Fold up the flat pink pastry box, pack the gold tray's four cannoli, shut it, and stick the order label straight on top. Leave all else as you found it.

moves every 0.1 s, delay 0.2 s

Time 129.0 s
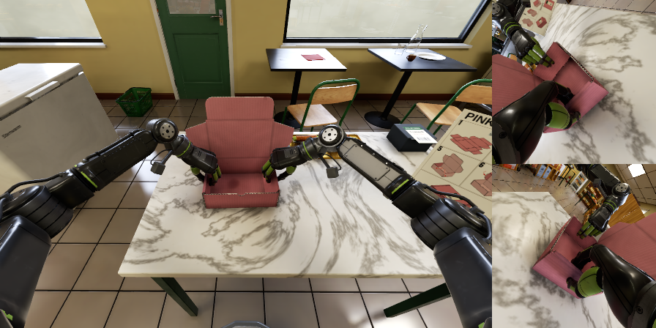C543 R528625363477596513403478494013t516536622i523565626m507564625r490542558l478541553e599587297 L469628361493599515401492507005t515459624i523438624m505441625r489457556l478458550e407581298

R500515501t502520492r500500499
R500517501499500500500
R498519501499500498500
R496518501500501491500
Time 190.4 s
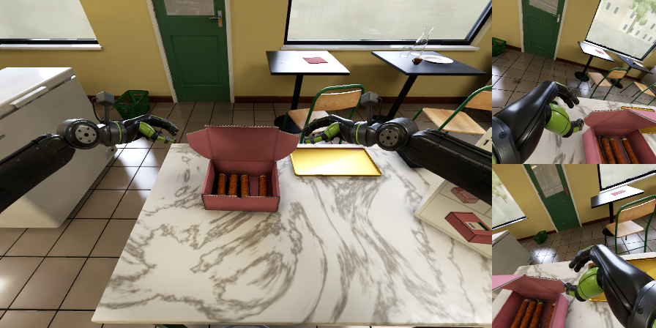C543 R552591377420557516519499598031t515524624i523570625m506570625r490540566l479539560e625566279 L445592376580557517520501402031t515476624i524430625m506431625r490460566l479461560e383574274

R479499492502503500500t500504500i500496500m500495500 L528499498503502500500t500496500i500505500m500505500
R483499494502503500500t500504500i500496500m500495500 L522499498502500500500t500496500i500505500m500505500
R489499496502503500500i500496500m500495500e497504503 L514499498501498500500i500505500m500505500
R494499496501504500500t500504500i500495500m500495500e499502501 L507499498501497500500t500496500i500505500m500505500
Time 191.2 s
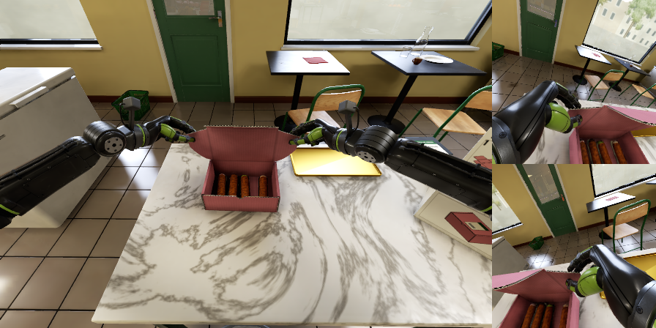C543 R541592374421556525527495596010t515534624i523560625m506558626r490540566l479539560e623568281 L459592376580557520521506402009t515466624i524443626m506443626r490460566l479461560e386576278

R500499497500504500500t500502500i500495500m500499499 L500499498500496500500t500496500m500501499
R500499498500504500500i500497500m500498499 L501499497500496499500t501490497i499505498m500505497r500500499l500500499
R499500498500504500500t501512496i499496498m499493496r500500499l500501499 L501499498500496500500t502480491i497508495m499510493r500500497l500500497
R499499498500503500500t502522491i498492496m499487494r500500497l500500497 L500499499500496500500t504472486i496512493m499515491
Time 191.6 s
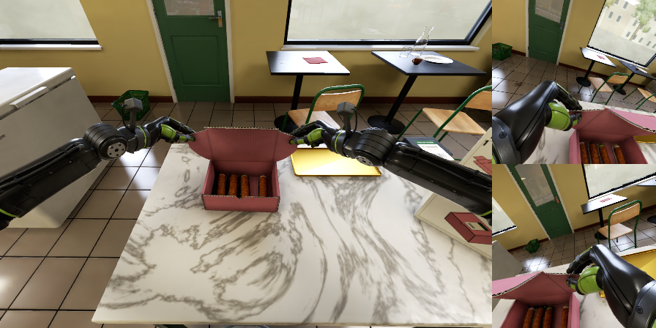C543 R541592374423556530533495594003t515536625i524554626m506554627r490540566l479539560e623570281 L459592375579556525527505404001t515464625i524449626m506446626r490460566l479461560e385576277

R500499499500502500500t504529487i497489494m499483491 Lr500500497l501500497
Rr500500497l501500497 Lt504474488i497513494m500516492r500500497l501499497
Rr500500497l501501497
R501500499500500500500t504527487m501484491 Lm502515492r500500497l500500498
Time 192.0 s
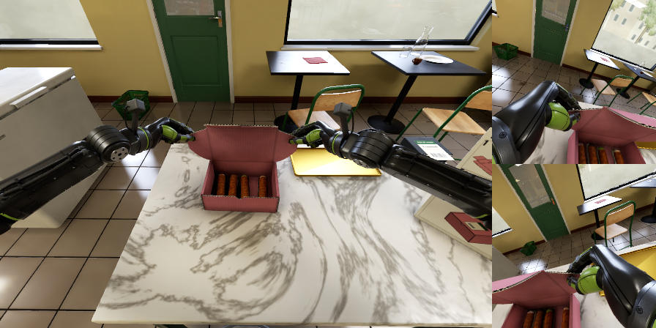C543 R540592374424556534537495593000t515539624i523551624m505553626r491540563l479539557e622572281 L460592375578556529532505405000t513461623i521450624m501447625r490460562l479461556e385577277

Rr500500497l500500498 L499499499m498514492r500499497l500500498
Rr499500497l500500498
hold
R500500497500504500500i498489495r500501498l500501498 L498501497499496500500r500499498l500499498
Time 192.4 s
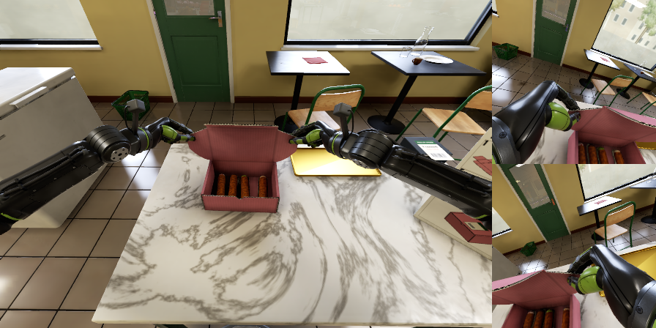C543 R540592374424556534537495593000t515540624i522551624m506553626r491540560l479540554e622572281 L460592375578556529532505405000t513461623i519449625m504447625r490459559l479460553e385577277

R500500495500511500500 L499501494499489500500
R499500493499517501500 L499501492500484500500
R498500492500519501500t503526488m499483490r499501499l500501499 L499501492500481499500r499499499l500499499
R497501490500518501500 L500501491500481498500e507513503
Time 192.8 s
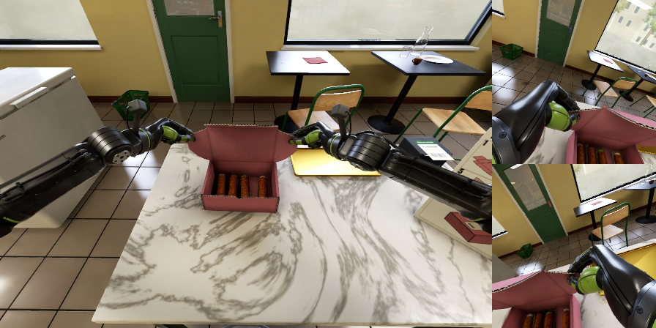C543 R540592373428556541547495588000t515540624i522551624m506553626r491541557l479541552e621575282 L460592374575556537541505409000t512461623i519450624m501448625r490458557l478459551e386580277

R496501489500518501500 L502501489499481499500
R493502486500518501500r500502499e483510515 L505502485499482499500
R489502483500517501500 L508502483500483499500
R484503482500514501500t505526488i499490496m500481489 L513503481501486499500
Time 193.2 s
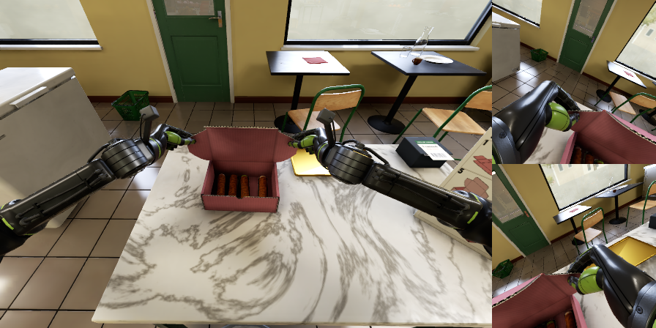C543 R539592369441554560569496572000t513540623i522550624m505554626r490541557l478541551e615581287 L461593371562555556565504424000t511461623i519450624m501447626r490458556l478458551e390586279

R480504482501511501500 L518503480501489498500
R481503486501507501500 L516503484501493499500
R488501493 L509501492t504474488
R495500497500500500500i496488494m499485491 L505500497500500500500
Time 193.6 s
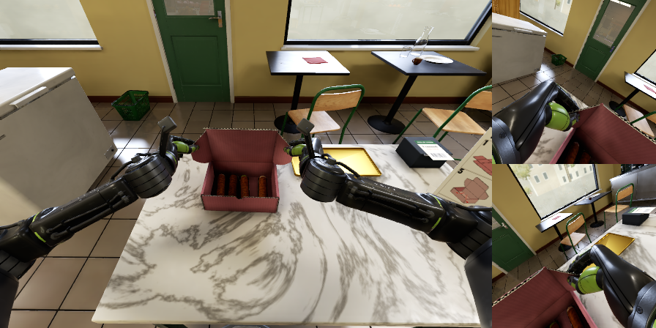C543 R534594363454552571582496556000t516540624i524552625m506552625r490543556l478541551e605586293 L466594364551552568579504438000t513461623i519449625m502449624r489458556l478458551e398593283

hold
hold
Lt503473488i501515494m503511494
R492501494501499500500 L507501494501501500500
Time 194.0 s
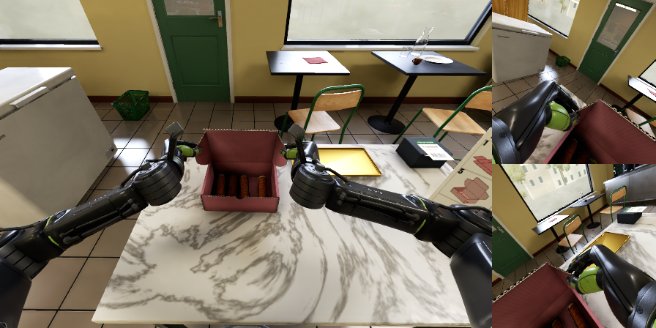C543 R533594362455552573584496555000t516539624i524552624m504551625r490543556l478541551e604587293 L467594363549552570580505440000t513461624i519449625m502450624r489458556l478458551e399594283

R483505487503500500500 L514505485503499499500
R480512481506501500500 L517512479506499499500t502474488e510515497
R482518479509502500500t501527487m501487493e485525496 L515518478509499499500e506518491
R486523479511500500500e488535485 L511523479510500499500t500473487i501515493m503509494e503520484
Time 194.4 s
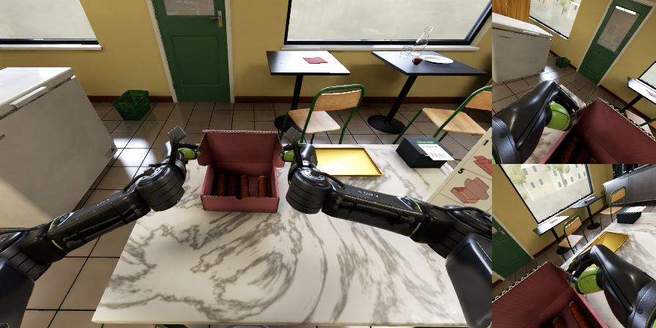C543 R530595359457549576585493553000t517539624i524553625m504550625r490543556l478541551e600591294 L469596359548549573582507443000t514462624i519448626m502450624r489458556l478458551e401598282

R488527481511498500500e493539475 L509527480510501499500e500519480
R490530484510498500500t499527487m502487492e495536472 L508529484510502500500e498517480
R492530488509497500500e497530473 L508528488510504500500t495472486i496514494m502508495e499514482
R493530491508496500500e499525474 L508527491509504500500e499511484
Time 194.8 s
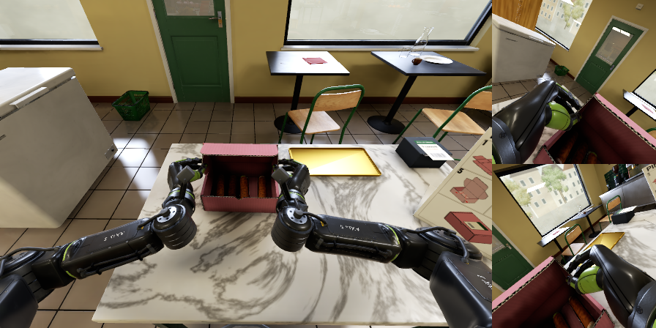C543 R528604351461534585587484547000t517539624i524556625m503551625r490543556l478541551e597606286 L471605351544535583584515449000t518462624i526446626m503451623r489458556l478458551e401606275

R494529493507496499500t497526488e499518478 L507526494508504501500m502507496
R495523496504496499500 L507521497505505501500
R495514499
L506505501
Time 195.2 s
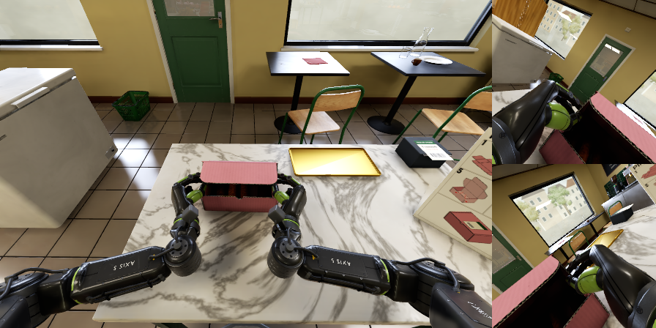C543 R527613348461521590587477544001t517539624i525556626m505552626r490543556l478541551e596614277 L471615348544521587584523452000t516463624i525445626m505450624r489458556l478458551e402611269

hold
hold
Rt498514495i497491497m500493496 Lt497485494i497508497m500504498
R496504501t501500500i500499500m500499500 L506501501t500500501i500501500m500501500
Rt500498500i500502500m500502500 Lt500502500i500498500m500498500
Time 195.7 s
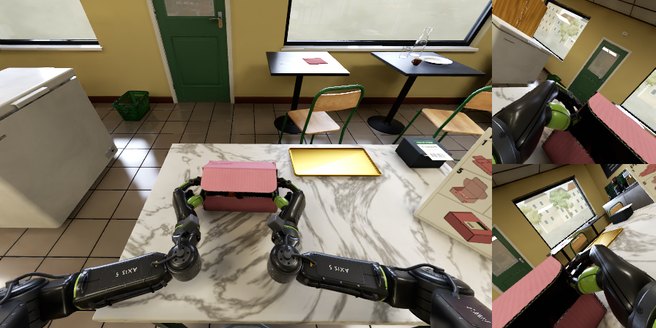C543 R527615348460519590587477543001t516538624i525556626m505552626r490543556l478541551e596614277 L471616348545520587584523451001t516463624i525445626m506449624r489458556l478458551e402611269

R497502501t500496500i501504500m500504500 L505500501t500503500i500496500m500496500
R499500498t499492500i501510500m500512500r500499502l500499501 L502498499t499508499i499493499m500489501r500501502l500501501
R502498494t498491500i500507499m501513500r500500504l500499504e503503493 L498497495t499509499i499490499m500490501r501503503l501502505
R506495488t499496500i498504499m501509500r500499503l500499503e506506485 L494495489499501501500t499504500i499492499m500492501r500501506l500501504
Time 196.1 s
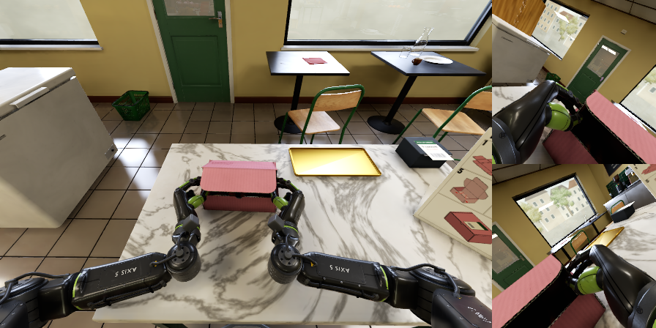C543 R526615347459521589586477546006t517536624i525560626m504554626r490543556l478541551e597614276 L472616347546521586583523450006t516466625i525442627m506447624r489458556l478458551e401610268

R510491481499500500500t499499500i498499500m501502500r500498506l501499506 L490493482498500501500i499497499r500501504l501502504
R512489475499500500500i499498500m501499500l501499504 L487491476t500498500i499502500l501501504
R513490474499500500500r500500503l501499504 L485490476t500498500r500500502l501501504
R508494484r500500502l500500502 L491494485r500500502l500499503
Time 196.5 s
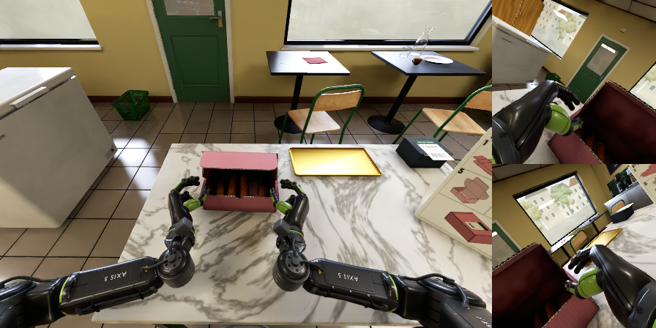C543 R529613341458523588585478547022t515529625i524566626m505565626r490541562l478540557e601615269 L468614341547524585582523448023t515472625i524433625m506436625r490460562l478461556e395607263

R503497495r500500502 L497497495i500501500r500500502l500500502
Rl500500501 L500500500r500500502
Lr500500502
Rr500500501
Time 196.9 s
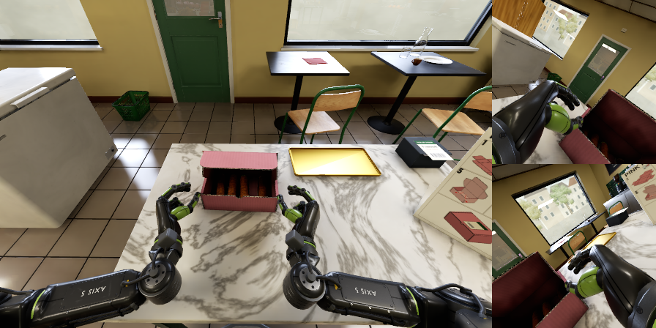C543 R532611335458524588585478547021t515529625i524565625m506565626r490541565l478539559e604615267 L465612336547524585582523448020t515471624i524435626m506436625r490460564l478461559e393606261

hold
R507497505t500489500i500511500m500511500 L492496507t500512500i500489500m500488500
R520493514t500477500i500523500m500522500 L476491522t500519500i500482500m500482500e482476502
R527490519499498498500t500477500i500522500 L470490529499503503500m500483500
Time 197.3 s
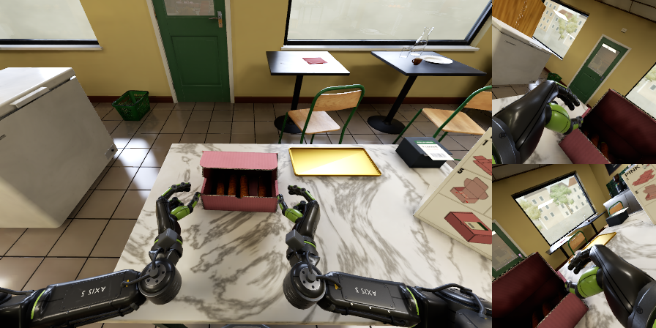C543 R532611336458524588585478547021t515529625i524565625m506565626r490541566l479539560e605614267 L465612336547524585582523448020t515471624i524435626m506436625r490460566l478461560e392605261

R525487518497496495500i500515499m500515499e528471502 L475491525497508508500
R519485515495493493500 L484493518495511512500
R514483512494491491500i500502500 L491495513494514515500
R509481510493489489500m500501500 L495497510493516517500
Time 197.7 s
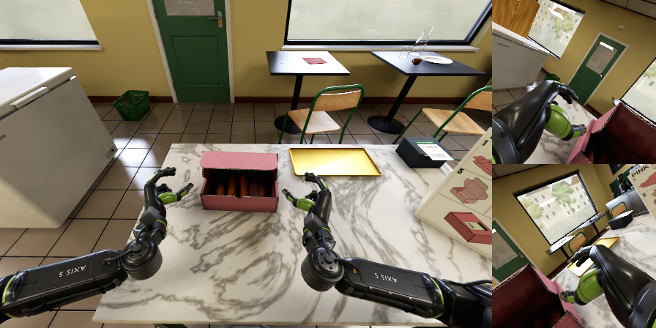C543 R543607344456528585582475551068t515505625i524589625m506588625r490541566l479539560e616602268 L453609347551530580576527441056t515489625i524418626m506417625r490460566l478461560e382590260

R505479508492487486500 L496497509493516518500
R503479507491487485500 L497497510494516518500
R502479507490486485500 L497498510494517518500
R502480507490486486500 L497498510493517518500
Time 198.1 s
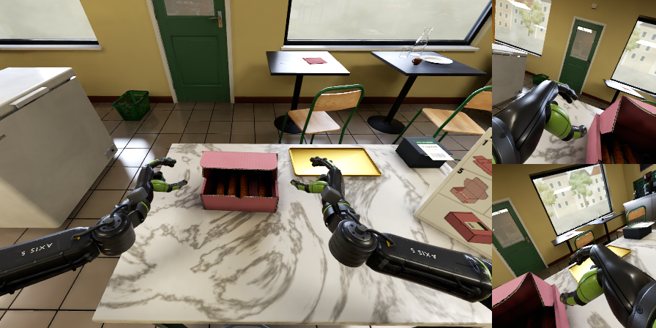C543 R546599348449547572566468568071t515504625i524590625m506590625r490541566l479539560e625587268 L451608352558552563552536423058t515490624i524418626m507417625r490460566l478461560e377578258

R503479507491486486500 L497497510493516518500
R502480507491486485500 L498497509493516518500
R501480506490487485500 L498497510493517518500
R499481506490487486500 L499499511495517518500
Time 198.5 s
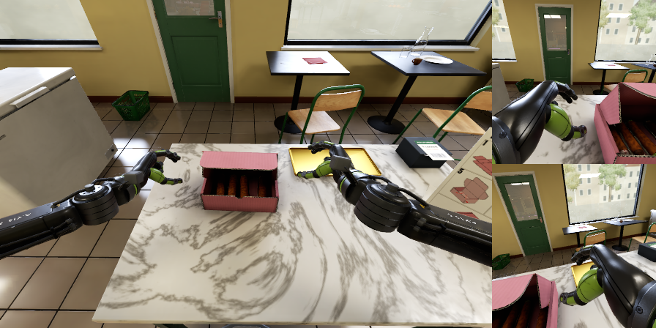C543 R547591351448567553543467584071t515504625i524590625m506590625r490541566l479539560e629574270 L449608356555572542520537409058t515490624i524418626m506417625r490460566l478461560e376568261

R496482506491487487500e494478516 L501500512496518517500
R493484506491489488500e491480520 L503502514498518516500
R489486505492491489500 L505503516500518514500
R485488503492493489500 L507506518501518513500
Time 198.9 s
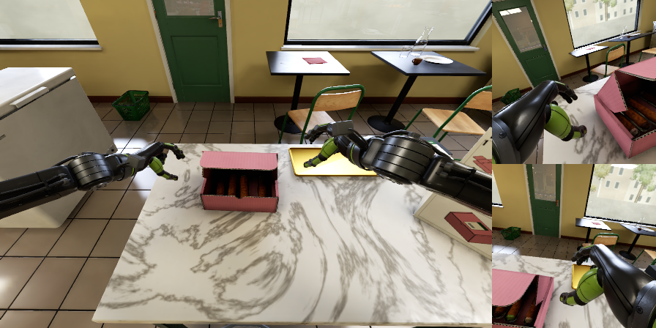C543 R546583353456584533520473594071t515504625i524590625m506590625r490541566l479539560e627564277 L449609361543587522487531406058t515490624i524418626m506417625r490460566l478461560e379558271

R480490502493495490500 L508506520503518511500
R476492502494496492500 L510508520505518509500
R470494501493497492500 L512510522506520509500
R464496501493499492500 L513512524506521510500
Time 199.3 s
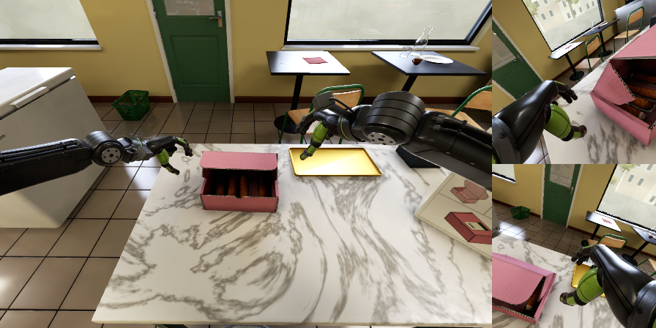C543 R539579355467593519507483598071t515504625i524590625m506590625r490541566l479539560e618559289 L451612370532594515457528414058t515490624i524418626m506417625r490460566l478461560e386556282

R461497501494500493500e459485533 L517512524507522507500
R460497501493500493500e456483530 L523511522508522504500
R459497500493501493500e454485527 L531511517509522498500
R458497500494501493500 L538510513509522493500
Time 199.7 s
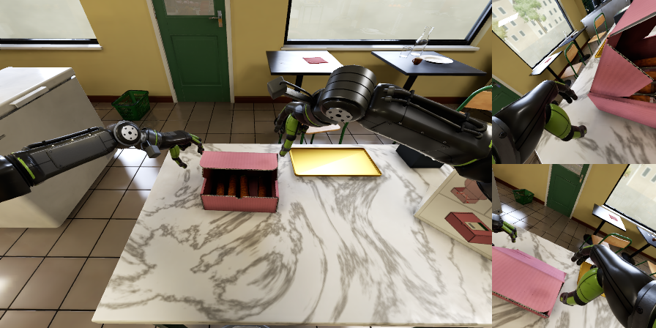C543 R523578355478597508504493600071t515504625i524590625m506590625r490541566l479539560e601553302 L458618380526596514429528435058t515490624i524418626m506417625r490460566l478461560e398567294

R462497500495501494500 L541510510508520491500
R465498500495500494500 L541509508507518489500
R474498500496500495500 L533507505505514490500
R488498499498500498500 L517503501503507495500
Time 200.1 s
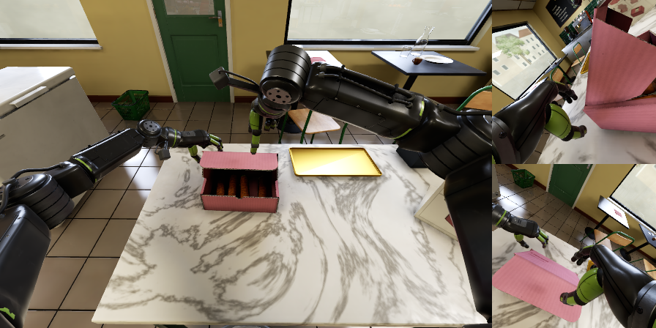C543 R506577355488599498505502600071t515504625i524590625m506590625r490541566l479539560e580547311 L475623387540590515417543465058t515490624i524418626m506417625r490460566l478461560e418580304

hold
L500498498
hold
hold
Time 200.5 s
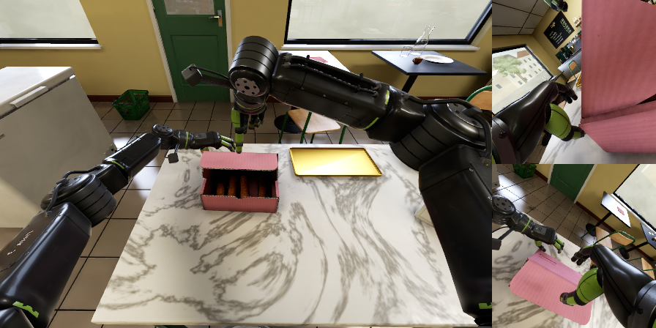C543 R500577355491600495505505600071t515504625i524590625m506590625r490541566l479539560e576546311 L482624388548586514417550474058t515490624i524418626m506417625r490460566l478461560e425582306

hold
R502499500
R502499500
hold
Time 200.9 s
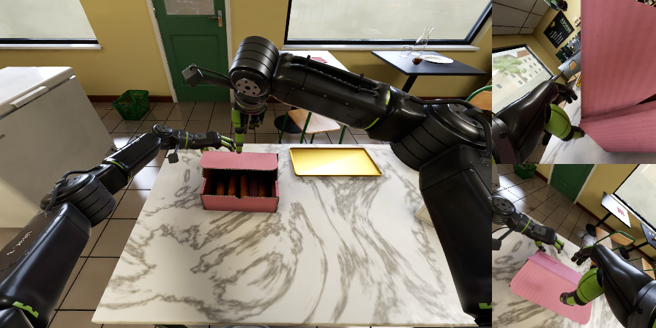C543 R500577355491599495504505600071t515504625i524590625m506590625r490541566l479539560e576547312 L481624388548587515417550474058t515490624i524418626m506417625r490460566l478461560e424582306

hold
R500512497 L509500497500502500500
R499524494 L517502495500504500500
R499528492e505513500 L520502494500505500500
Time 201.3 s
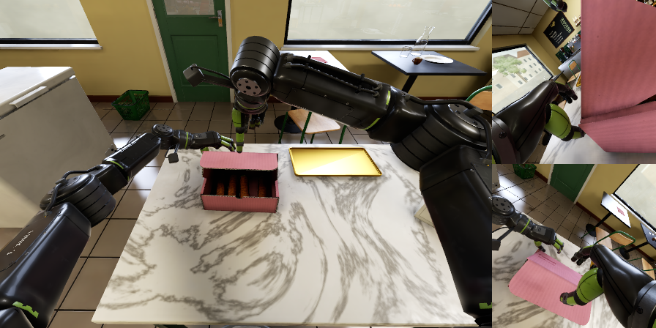C543 R501579355491599495504505600071t515504625i524590625m506590625r490541566l479539560e576548312 L483624388548587514417550475058t515490624i524418626m506417625r490460566l478461560e426582306

R500525490501500500500 L519502494500505500500
R500523487 L517501494501504500500
R500521484502500500500 L515500493
R499520483 L512501493500501500500
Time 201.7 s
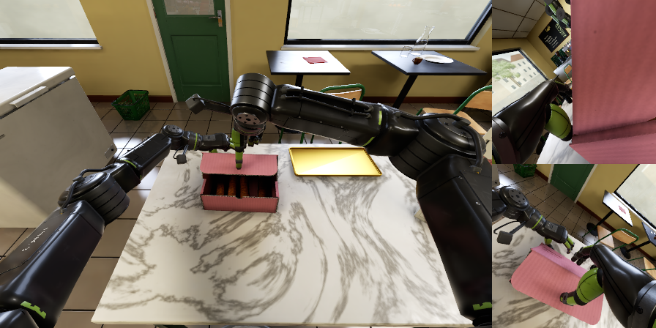C543 R500591351491600496504504600071t515504625i524590625m506590625r490541566l479539560e578553312 L491626386549586511416550481058t515490624i524418626m506417625r490460566l478461560e432582308

R499517484501500500500 L510501493
R500510489501500500500 L507500494
R501503495t500499499
hold
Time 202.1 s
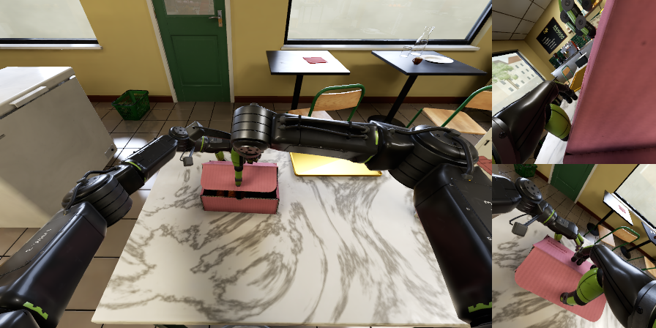C543 R500598345491600498504502600071t515504625i524590625m506590625r490541566l479539560e579557311 L495626384549586510415550482058t515490624i524418626m506417625r490460566l478461560e431584307

Lt500499500
hold
hold
Rt500500501 Lt501500500
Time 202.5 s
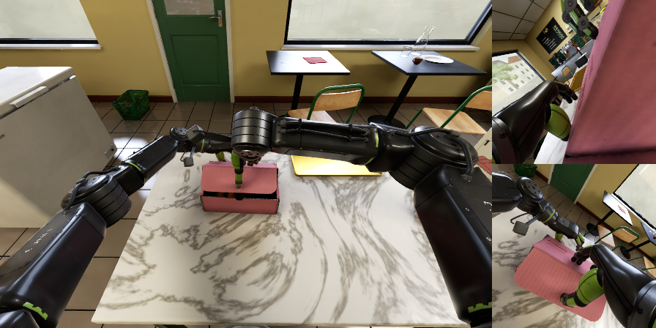C543 R500598345491600499504502600072t515503624i524590625m506590625r490541566l479539560e579558311 L495626384549586510415550482057t514489624i524418626m506417625r490460566l478461560e431584307

L500498498
hold
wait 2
R500503498508500500500t500511500i500488500
R500507497515500499500
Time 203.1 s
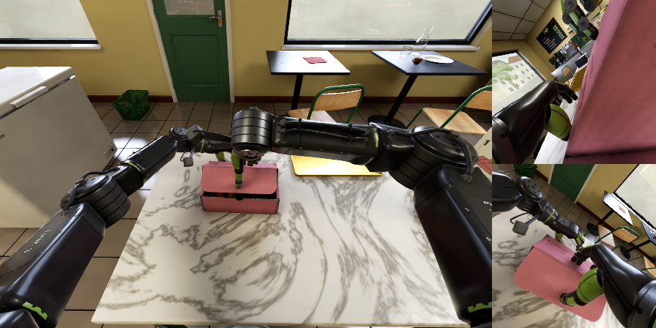C543 R500598345491600498504502600072t515503625i524590625m506590625r490541566l479539560e579558311 L495626383549586510415550482057t515489624i524418626m506417625r490460566l478461560e431584307

R501508497518500499500t500511500i500499500 Lt501501500
R500507497518500500500t500510500i499504500
R500506499517500500500t500499500i499499500m500499500e498505500
R500505501517500499500t500504500i499494500m500496500r500500499l500500499e497502501
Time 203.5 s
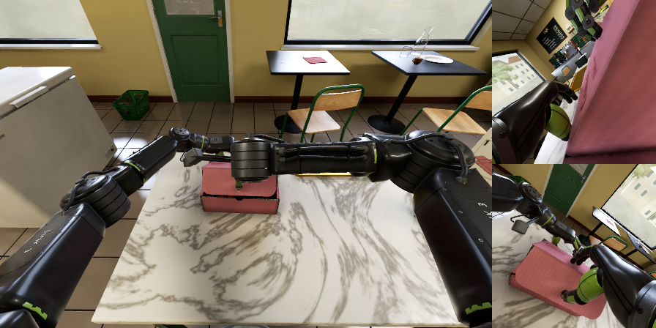C543 R500601345492597523504478597062t515511625i524586626m506590625r490541566l479539560e579560311 L495626384549586510415550482057t515489624i524418626m506417625r490460566l478461560e431584307

R501504502516500499500r500500498l500500498
R501504502516500500500t501506500i500496500m500496500r500500497 L500499499500500501500
R501503504517500500500i500498500l501500498
R501503504517500499500
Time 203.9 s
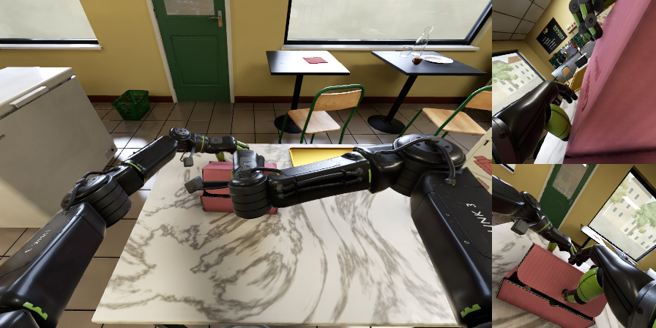C543 R500603347493589545503455589057t515512625i523580626m506586625r490540564l478539558e578562312 L495626384549587510415550482057t515490624i524418626m506417625r490460566l478461560e432583308

R500503504517501499500
R500503504517501500500e491505502
R501506502516500500500r500500499e491507501 Le500498501
R500508499514500500500 Lt501500500
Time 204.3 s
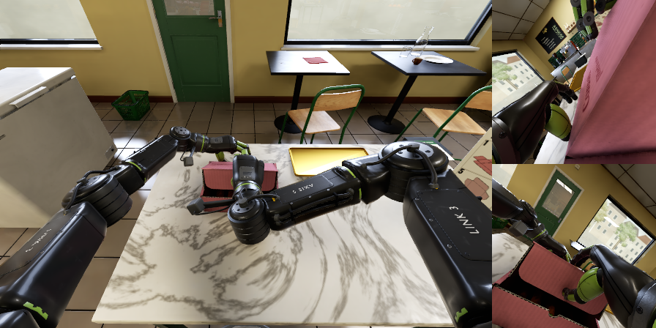C543 R500604349494575566503434575053t515515625i523579626m506585625r490540563l479539557e575565312 L495626384549587510415550483058t515490624i524418626m506417625r490460566l478461560e431583308

R500512496510500500500e494519498
R501515495505500500500t501506499i500495499m500496499e499523496
R501514496497500500500e504517496
R501512498491500501500i500495500m500496500
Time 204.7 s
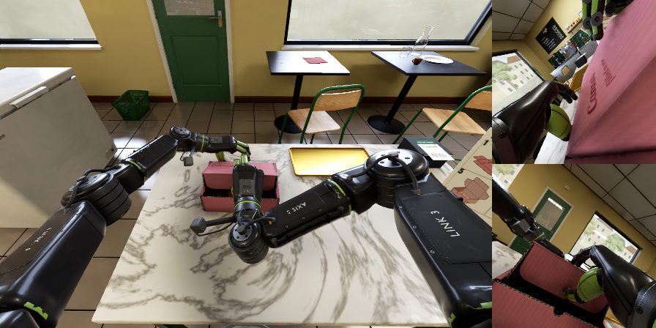C543 R500607348494565576502424566052t515515625i523579626m506585625r490540562l479539557e572570312 L495626384549587510415550483057t515490624i524418626m506417625r490460566l478461560e432583308

R500507500493500501500t501507499i500497500m500497500
Rm500497500
Ri500496500
Rm500498500 Lt502499500
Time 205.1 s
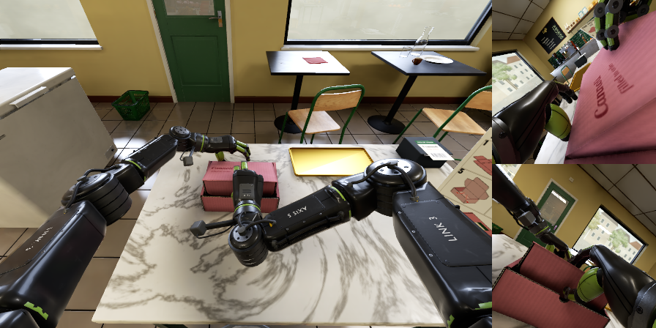C543 R500611347494571570503430572046t515516624i523575625m506580625r490540561l479539557e574574311 L495626384549587510415550483058t514490624i524418626m506417625r490460566l478461560e432583308

R501501502498500501500t501505500i500497500m500499500
R501501500494500501500t500502500i500499500m500501500
R501501497489500500500t500499500i500501500m500502500
R500501496487500500500t500497500i500503500m500504500
R500500495486500501500t500496500i500504500m500506500e505495500
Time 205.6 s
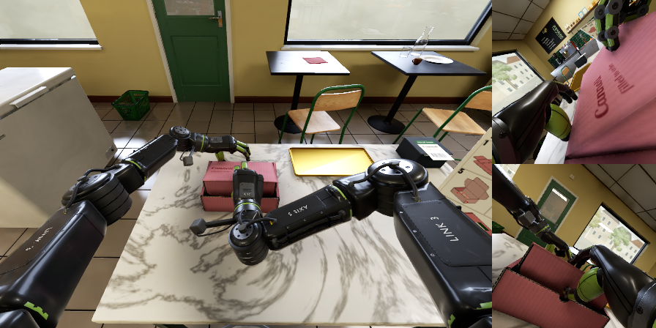C543 R500612346494575565503435576047t515516624i524576626m506578624r490540562l479539557e575574311 L495626384549587510415550483057t515489624i524418626m506417625r490460566l478461560e432583308

R500500494486500501500t500496500i500507500m500507501r500500502l500500501e505495500
R501501494486499500500i500506500m500506501l500500502e506497499
R501503495484499500500i500504499r500500502e506497499
R500504496483500501500m500502500r500500502e504498499 Lt502500501
